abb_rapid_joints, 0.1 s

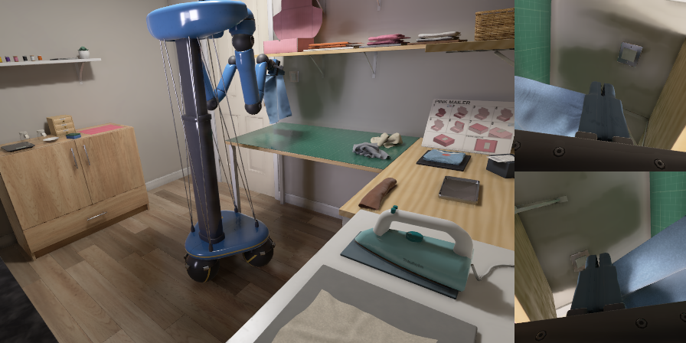R joints -20 8 141 -18 -84 -80, 550 -119 1256, 91 0 -41, -41 -1 -91, 2. L joints -18 7 141 -16 -84 -81, 550 131 1255, 91 0 -41, 41 0 91, 2. Torso joints 786. Base. Camera -1194 -1401 1380, 70 62 -36, 65 -76 -6
T_ROB_R: MoveAbsJ [-19.8,7.7,140.6,-18.0,-84.0,-80.2], vmax, fine, tool0;
T_ROB_R: g_MoveTo 2.2;
T_ROB_L: MoveAbsJ [-17.8,7.3,141.3,-16.3,-84.2,-80.8], vmax, fine, tool0;
T_ROB_L: g_MoveTo 1.9;
Set_torso [786.3];
Set_base [0.0,0.0,0.0];

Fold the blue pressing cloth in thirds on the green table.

T_ROB_R: MoveAbsJ [-19.8,7.7,140.7,-18.0,-83.9,-80.1], vmax, fine, tool0;
T_ROB_R: g_MoveTo 3.5;
T_ROB_L: MoveAbsJ [-17.9,7.3,141.1,-16.5,-83.9,-80.6], vmax, fine, tool0;
T_ROB_L: g_MoveTo 0.0;
Set_base [0.0,0.1,0.0];
